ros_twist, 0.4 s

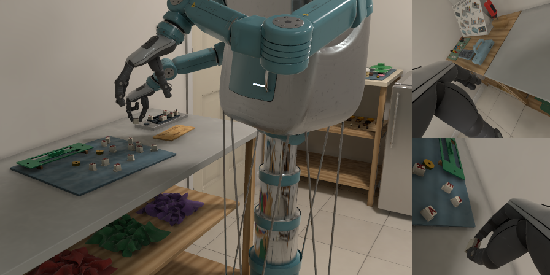R 210 -585 930, 3 -16 -99, 91 -40 9, 7, tips 15 31 124, 16 59 126, 7 45 63. L 469 56 1169, 0 0 -100, -100 0 0, 96, tips 15 12 123, 21 -106 124, 4 -106 125. Base. Camera 915 1009 1406, -51 -80 -31, -84 54 0

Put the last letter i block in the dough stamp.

right_twist: {linear: {x: -0.215, y: -0.156, z: 0.000}, angular: {x: -0.12, y: 0.02, z: -1.11}}
right_gripper: {position: 0.000}
right_thumb: {thumb_x: 0.000, thumb_y: 0.000, thumb_z: 0.000}
right_index: {index_x: 0.000, index_y: 0.000, index_z: 0.000}
right_middle: {middle_x: 0.000, middle_y: 0.000, middle_z: 0.000}
left_twist: {linear: {x: 0.000, y: 0.000, z: 0.000}, angular: {x: 0.00, y: 0.00, z: 0.00}}
left_gripper: {position: 0.096}
left_thumb: {thumb_x: 0.000, thumb_y: 0.000, thumb_z: 0.000}
left_index: {index_x: 0.000, index_y: 0.000, index_z: 0.000}
left_middle: {middle_x: 0.000, middle_y: 0.000, middle_z: 0.000}
cmd_vel: {linear: {x: 0.000, y: 0.000}, angular: {z: 0.000}}
